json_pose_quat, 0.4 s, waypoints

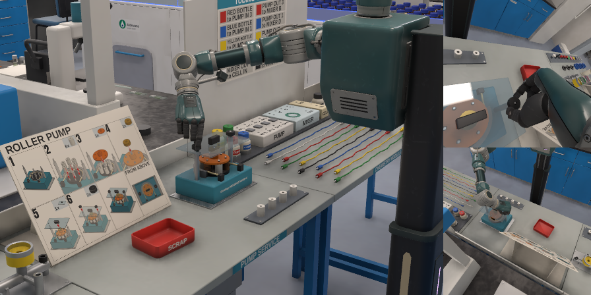R 544 -12 164, 0 0 -100, -71 70 0, 11, tips 18 28 124, 15 63 125, 7 45 63, -10 43 56, -22 42 51. Base. Camera -528 1342 768, 56 -76 -33, -81 -59 0
{"arm": {"position": [0.544, -0.012, 0.164], "rotation": [0.001, 0.387, -0.922, 0.002], "gripper": 0.011, "thumb": [0.018, 0.028, 0.124], "index": [0.015, 0.063, 0.125], "middle": [0.007, 0.045, 0.063], "ring": [-0.010, 0.043, 0.056], "little": [-0.022, 0.042, 0.051]}, "base": [0.000, 0.000, 0.000]}

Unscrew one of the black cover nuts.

{"arm": {"position": [0.546, -0.011, 0.164], "rotation": [0.006, 0.573, -0.820, 0.004], "gripper": 0.012, "thumb": [0.017, 0.028, 0.124], "index": [0.014, 0.064, 0.125], "little": [-0.021, 0.041, 0.051]}, "base": [0.000, 0.000, 0.001]}
